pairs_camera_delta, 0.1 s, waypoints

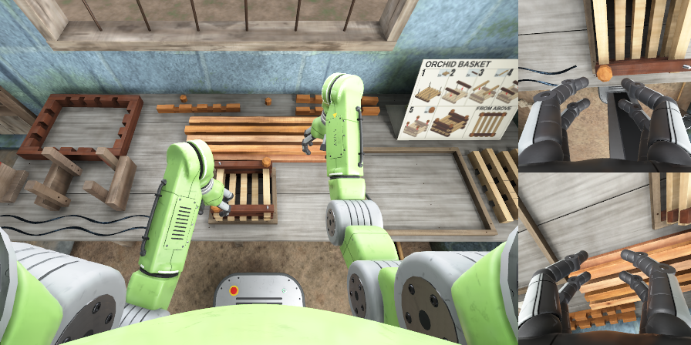R 199 -76 803, 0 47 88, -96 -24 13, 46, tips 19 -31 146, 18 31 147, -18 31 146, -18 -30 146. L -135 97 696, 0 47 88, 100 8 -4, 46, tips 19 31 146, 18 -31 147, -18 -31 147, -18 31 146. Base. Head 0 62. Camera 1615, 0 -47 -88

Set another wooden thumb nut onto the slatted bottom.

R: position x=+0 y=-1 z=-1 rotation rx=+0.0 ry=+0.1 rz=+0.0 grip=-1 thumb thumb_x=+0 thumb_y=+0 thumb_z=+0 index index_x=+0 index_y=+0 index_z=+0 middle middle_x=+0 middle_y=+0 middle_z=+0 ring ring_x=+0 ring_y=+1 ring_z=+0 | L: position x=-1 y=-1 z=+0 grip=-1 thumb thumb_x=+0 thumb_y=+1 thumb_z=+0 index index_x=+0 index_y=+0 index_z=+0 middle middle_x=+0 middle_y=+1 middle_z=+0 ring ring_x=+0 ring_y=-2 ring_z=+0 | base forward=+3 left=-5 turn_left=+2.7 | head pan=+0.0 tilt=-0.1
